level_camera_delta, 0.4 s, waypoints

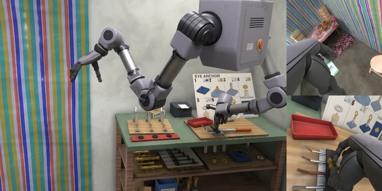R 437 665 1664, -8 100 2, 26 0 97, 2, tips 16 33 107, 22 58 109, 5 43 74, -11 40 65, -27 38 59. L -243 322 1351, -4 100 3, 100 4 7, 96, tips 15 12 123, 26 -105 124, 5 -106 125, -16 -106 122, -40 -102 103. Base. Camera 704, 1 28 96, 100 -3 0

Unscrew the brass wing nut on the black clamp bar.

R500508501499440500498t503524486i498478484m500500495r500500495l500500496 L500500500 B500500500
